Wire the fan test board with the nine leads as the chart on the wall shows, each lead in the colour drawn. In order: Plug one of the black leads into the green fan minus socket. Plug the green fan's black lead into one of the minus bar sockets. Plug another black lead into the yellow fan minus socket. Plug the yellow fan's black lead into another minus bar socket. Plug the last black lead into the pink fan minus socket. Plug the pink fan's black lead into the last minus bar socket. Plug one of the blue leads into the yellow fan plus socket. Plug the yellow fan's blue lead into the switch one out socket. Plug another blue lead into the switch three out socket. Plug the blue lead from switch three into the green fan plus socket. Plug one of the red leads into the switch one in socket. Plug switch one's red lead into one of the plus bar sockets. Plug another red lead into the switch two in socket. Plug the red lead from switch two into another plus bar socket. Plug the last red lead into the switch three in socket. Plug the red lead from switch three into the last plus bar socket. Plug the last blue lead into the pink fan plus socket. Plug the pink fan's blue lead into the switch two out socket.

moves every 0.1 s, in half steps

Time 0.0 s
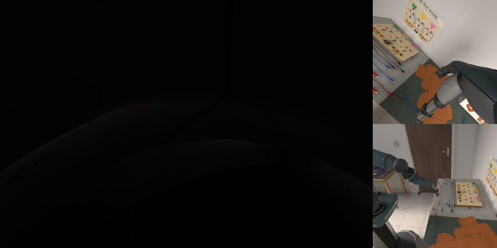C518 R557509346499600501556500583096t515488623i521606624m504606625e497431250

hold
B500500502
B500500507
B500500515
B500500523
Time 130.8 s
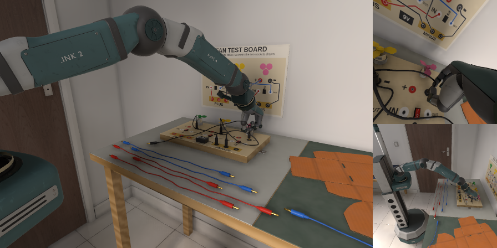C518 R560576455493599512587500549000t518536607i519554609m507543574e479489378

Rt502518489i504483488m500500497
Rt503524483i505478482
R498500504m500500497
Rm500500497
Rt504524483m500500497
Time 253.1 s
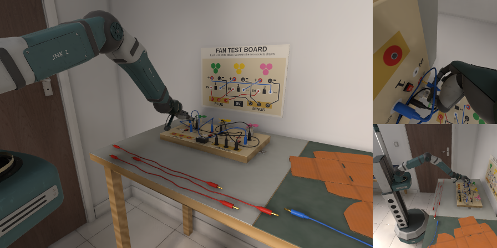C518 R506575503579550535459500591000t517536607i520555609m507545562e451487399

hold
hold
hold
R500494504
R502490510
R503494514
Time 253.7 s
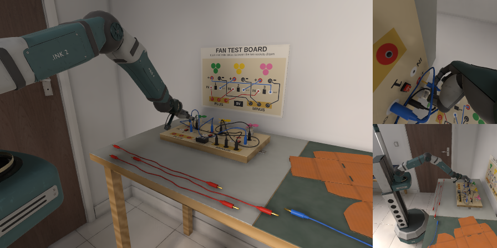C518 R506574504579550536459500591000t517536607i520555609m507545562e450487399

R503502514
R502508510
R500510502
R496506496
R492502490
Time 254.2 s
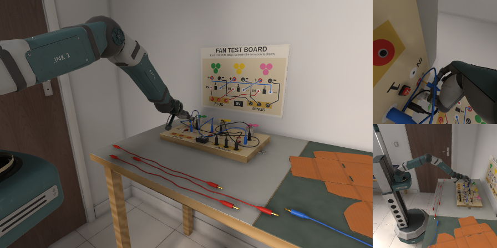C518 R506576506579550536459500591000t517536607i520555609m507545562e451490400

R487500483500498500500
R485500477
R485500475
R485500475
R485500477
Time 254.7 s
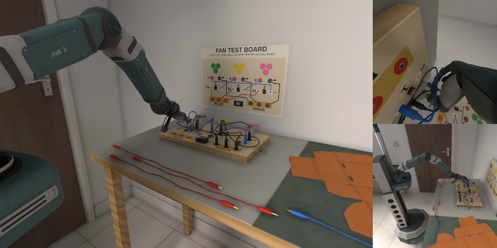C518 R503576501579550536458500591000t517536607i520555609m507545562e449485398

R485500477
R485500475
R485500475
R485500479500498500500
R489500483
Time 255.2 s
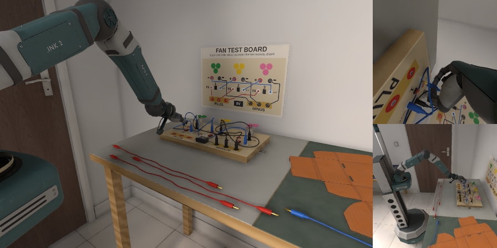C518 R498576495578550537457500590000t517536607i520555609m507545562e448480397

R494500490
hold
hold
R504500504500500500500
R510500510
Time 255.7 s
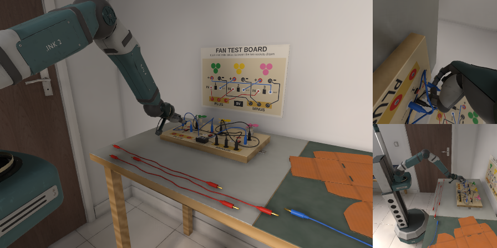C518 R498576494578550537457500590000t517536607i520555609m507545562e448479397

R515500517
R517500521
R517500521500500500500
R519500523500502500500
R519500523
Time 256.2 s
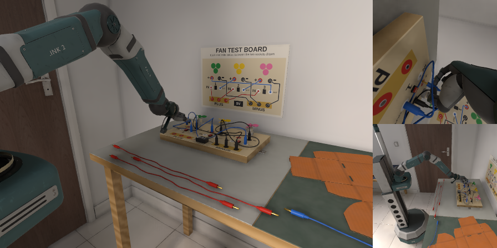C518 R502576499579550536458500591000t517536607i520555609m507545562e449483398

R517498523
R513500517
R509500512
R506500506
hold
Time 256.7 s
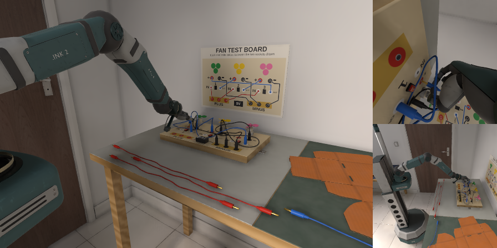C518 R506576503579550536459500591000t517536607i520555609m507545562e451487399

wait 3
R500500502
R502500502
hold
R500502500
R500504500
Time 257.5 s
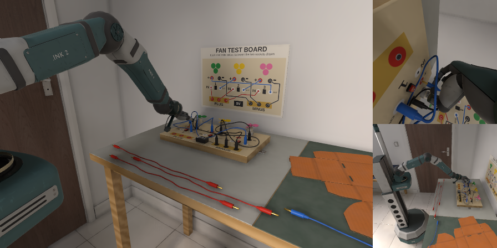C518 R506576503579550536459500591000t517536607i520555609m507545562e451488399

R500506500
hold
hold
hold
hold
R498502498
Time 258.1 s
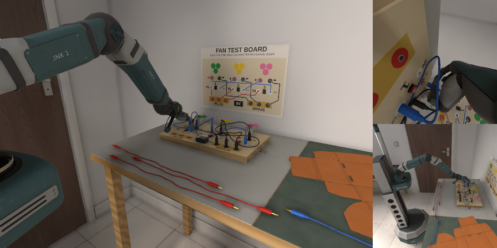C518 R506577503579550536459500591000t517536607i520555609m507545562e451488399

R494502496
R494504496
R494504494t502510495i500491495
R494504494t502511495i500489494
R494504494t502512494i501488493
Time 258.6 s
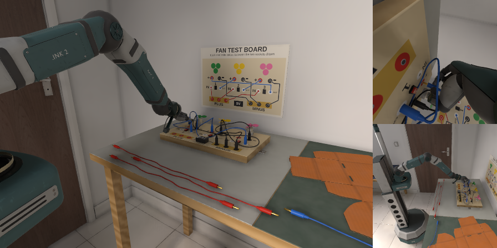C518 R505577502579550536459500591000t517536607i519555609m507545562e450487399

R496504496t503514492i503487491
R494504496t503515491i503485490
R494504496t503516491
R494504496500500502500
R496506496500502506500
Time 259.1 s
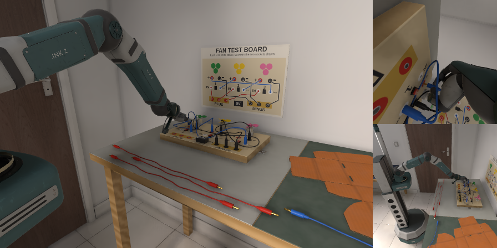C518 R503577501579550536458500591000t517536607i519556609m507545562e450486399

R498508498497504512500
R500508500497504512500
R500506500498504510500
R500506500498502506500
hold
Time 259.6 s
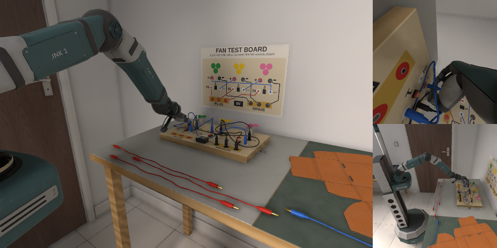C518 R503578501576557533461498592000t517536607i519556609m507545562e450486399

hold
R500510498498502504500t503518489i504482487
R500514498498504508500t504524483i505477481
R500518498498504510500
R500520498496504510500i506476481
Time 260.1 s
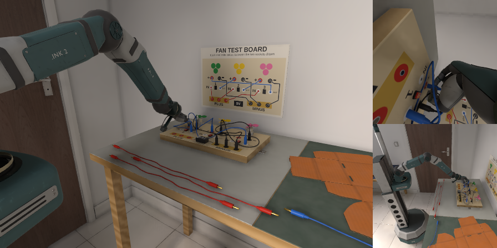C518 R503579501574560531464497593000t516537607i518556609m507545562e450487399

R500522498496504508500t505525482
R500524498498504508500
R498522498
R500526498
hold
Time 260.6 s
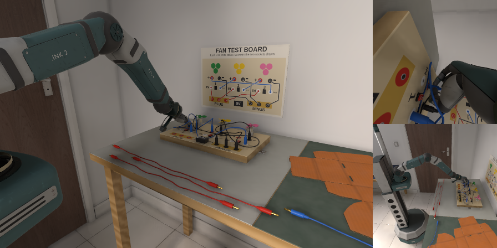C518 R503581501572564529466495594000t515537607i518556610m507545562e451488399

hold
R500510500t507524483
R500498500500500500500t505517489i504482486m500499503
R500496500t504504496i501497494m500499506
R500498500t503493500i499508498m500499510
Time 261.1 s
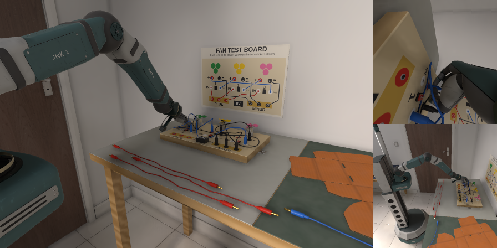C518 R503581501571564529466495594000t515537607i519556610m507544564e451487399

R496498498t503492500i499510498m500500509
R492492498t502491502i499510500
R484480493500498500500t500495500i499504500
R473466487t500499500
R459446480500496502500i500499500
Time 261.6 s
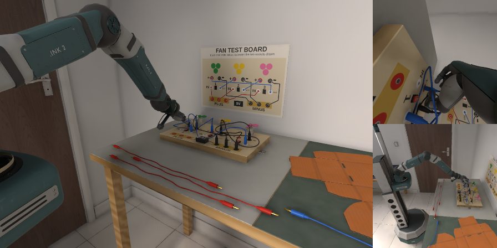C518 R501578500571564530465495594012t518528607i517566607m507544574e449482398

R449432476500498506500
R445420470501502516500
R443416465503508524500
R444432463505512530500
R445458466503514534500
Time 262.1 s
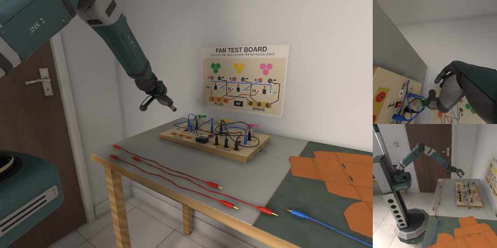C518 R485558491562573529470487594011t518528606i517565607m507544574e441462388

R449482468502516536500
R449494468502518536500
R449502468502518536500
R451504470503518534500
R451506470503520534500
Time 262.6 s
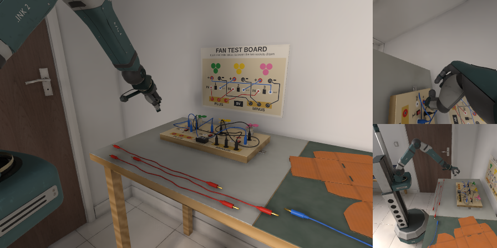C518 R472557483542587524488479597011t518528606i517565607m507544574e436454382

R451506468501520534500
R451506468501520534500
R449504470501520534500
R449506468501520534500
R449506468499520534500
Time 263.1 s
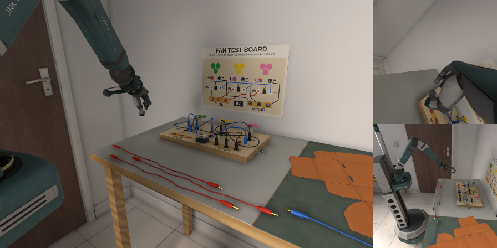C518 R459558475518596520513478597011t518528606i517565607m507544574e432449377

R449506468499522534500
R449506468499522532500
R447506468499522532500
R445506468497522532500
R447512466497522532500
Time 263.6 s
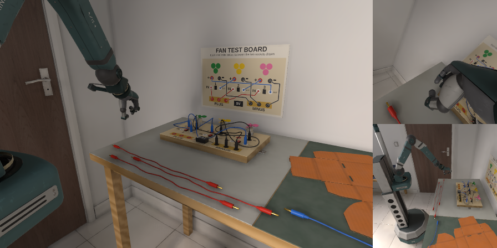C518 R443560465490598518540487591011t518528606i517565607m507544574e428445373

R447522468497522530500
R453548470497520528500
R461572476497516522500
R475584485497510514500
R488582493
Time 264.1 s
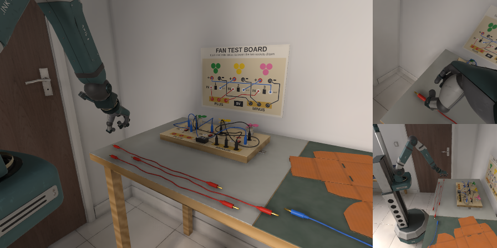C518 R431574458472594519555500583011t518528607i517565607m507544574e426450379

R498562500
R500540500
R500520500
R500508500
hold
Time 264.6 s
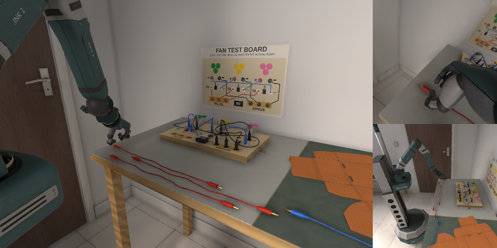C518 R431584458472594519556500583011t518528606i517565607m507544574e427456386

hold
hold
R498508502t499502499i500498499
R494516504500498500500t500509497i501492497m500500498
R490520506t500504499i501497499m499500500
R490520504500498500500t501510496i501491496m500500498
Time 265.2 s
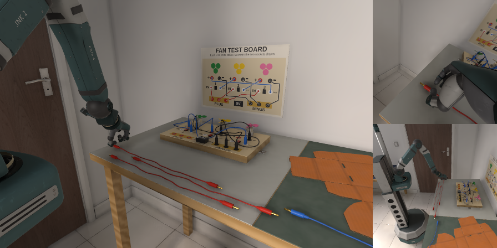C518 R430586459472594519555500584005t518533605i518561606m507544573e427458388

R494522502t500498501i500500501m500500501
R500520500t501504499i501494499m500500498
R500516500t500494503i499505503m500500502
R500510500
Rt499495502i499506503m500500502
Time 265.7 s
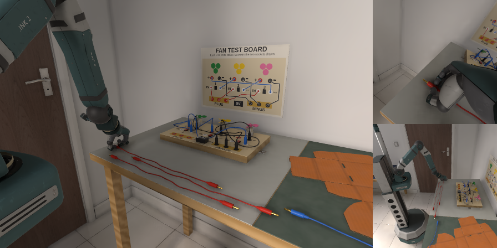C518 R429591459471594518554500584004t518533606i518561607m506544574e427461391

Rt499498501i499502501
hold
hold
Rt500505500i501495500
hold
Ri501495500
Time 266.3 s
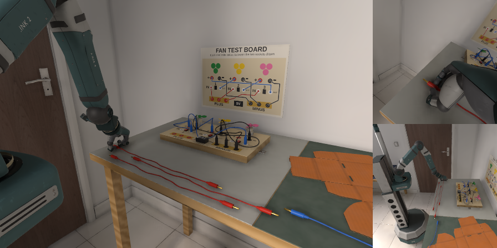C518 R429591459471594518554500584002t518534607i518560608m506544574e427461391

Ri500495500
Rt500499499i500497499
Rt500505496i501493495m500500497
Rt501511493i502489492
Rt502512493i503489493m500500497
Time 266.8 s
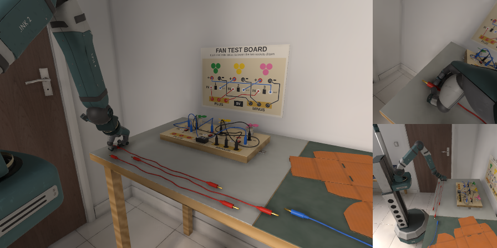C518 R429591459471594518554500584000t517536605i519556607m506544572e427461391

Rt502511495i502489495m500500497
R500494500t501506497i500493497m500500497
R500486500t502505498i495496498m500500497
R500478500m500500497
R500470500m500500497
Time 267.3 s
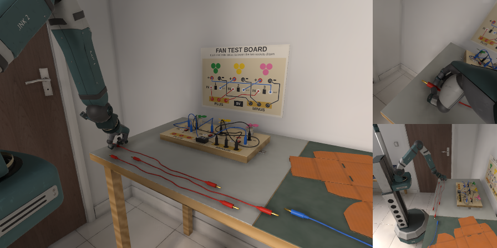C518 R429589459471594518554500584000t518536606i519556607m506544568e426460389

R500460500m500500497
R500458500
R500472500m500500497
hold
hold
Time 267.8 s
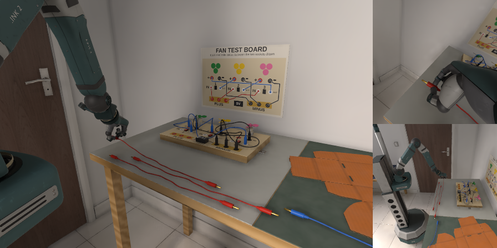C518 R429581459471594518554500584000t518536606i519556607m507544563e426454385

hold
R500486500500496496500
R500472500502490490500
R500452500503482484500
R500438500505476478500
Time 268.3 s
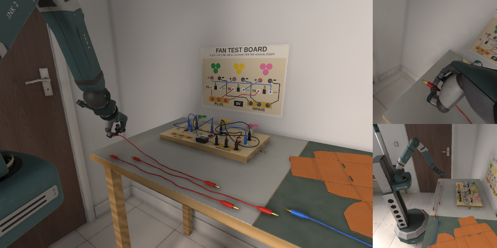C518 R429576459476595518548496588000t518536606i519556607m507544563e425451381

R500430502505474476500
R502430502505474474500
R510436506505474472500
R522446511505476470500
R535458516505478470500
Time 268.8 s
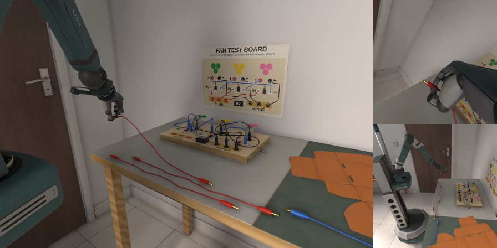C518 R432560460494598519526483595000t518536606i519556607m507544563e424443370

R549470520503480468500
R561484525503482466500t501506497i500495497m500501500
R571494527504484464500
R577498529504486464500t502508496i501493496
R579500529504486464500t502509496i502492496
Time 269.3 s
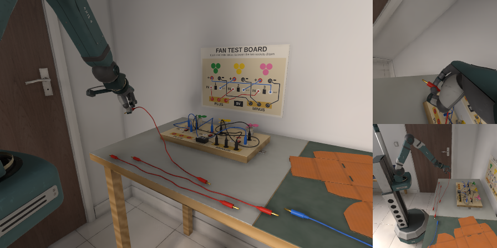C518 R447555466519595523503476597000t518536606i519556607m507545563e428444371

R577500529502486464500t502510495i502491495
R577500529502486464500t502512494i502489494
R577498527502486464500t501513493i501488493
R575500527500488464500
R575500527498488464500t501514492i502487492
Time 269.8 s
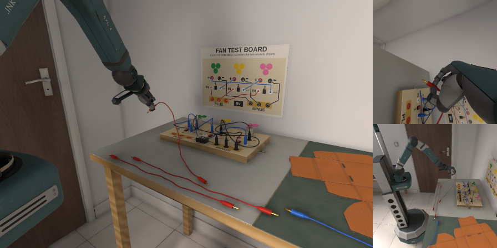C518 R470554475548583528482478596000t518536606i521556608m507545563e434450377

R573500527498488462500
R573500527498488462500
R573500527498488462500
R573502527496490464500
R569508525496490464500
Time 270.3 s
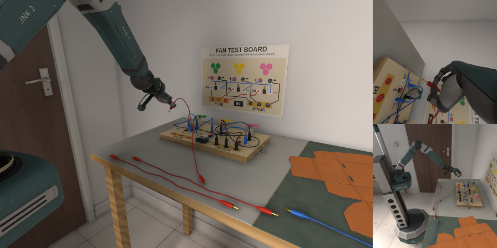C518 R490554483570564532466490593000t518537606i520555608m507545563e441457383

R563532523495492468500
R551556518497494472500
R532576511499496484500t503512494i501488493
R510580506500498494500t503514493i501487492
R493562516500498498500t503512494i502488493
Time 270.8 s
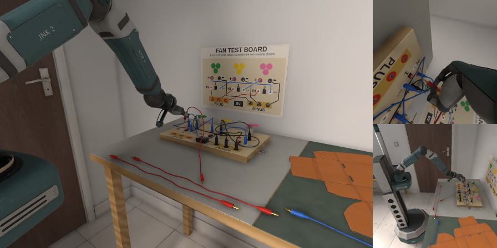C518 R501568487579550534460500592000t518537606i519556608m507545563e448471392

R485540527500496500500t502508497i502492496m500501499
R483520529500496500500t501506498i501494497
R485512525500496500500t501506497
R489504518
hold
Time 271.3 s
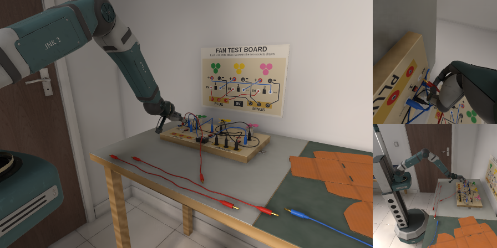C518 R498574493578550537457500590000t519536606i519556608m506546562e448478396

hold
hold
hold
hold
R500500500
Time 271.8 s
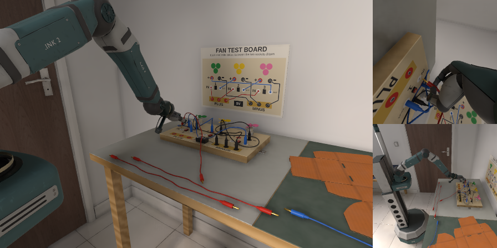C518 R498574494578550537457500590000t519536606i519556608m506546562e448478396

hold
hold
hold
hold
hold
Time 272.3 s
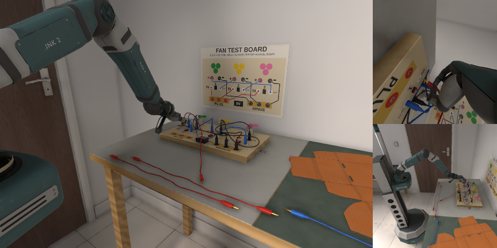C518 R498574494578550537457500590000t519536606i519556608m506546562e448478396

hold
hold
hold
hold
hold
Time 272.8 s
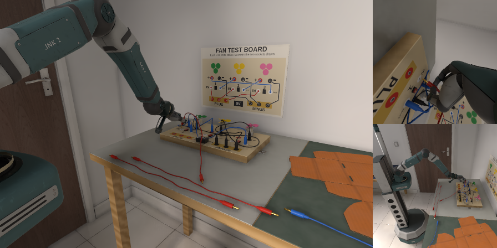C518 R498574494578550537457500590000t519536606i519556608m506546562e448478396

hold
hold
hold
R500484500
R500468500
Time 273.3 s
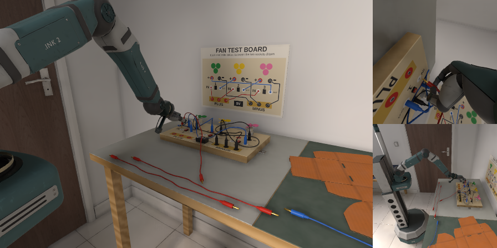C518 R498573494578550537457500590000t519536606i519556608m506546562e447477396

R500464500
R500470500
R500482500
hold
R500498500
